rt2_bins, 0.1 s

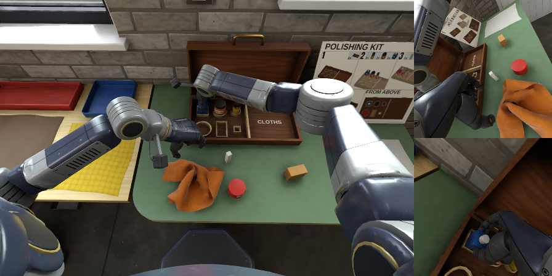R 636 17 55, -9 4 -100, 100 -2 -9, 33, tips 15 20 124, 23 68 126, 6 69 125, -10 43 56, -22 42 51. L 381 52 144, 0 0 -100, -44 90 0, 39, tips 15 -9 124, 15 -84 125, 6 -44 74, -10 -41 66, -21 -39 59. Base. Head 0 59. Camera 102 1 677, 52 0 -86, 0 -100 0

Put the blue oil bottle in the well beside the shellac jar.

0 128 128 128 128 128 128 207 127 126 128 128 129 128 128 129 128 128 128 128 128 128 128 128 128 128 128 128 128 155 128 127 128 128 130 128 128 128 128 128 128 128 128 128 128 128 128 128 128 128
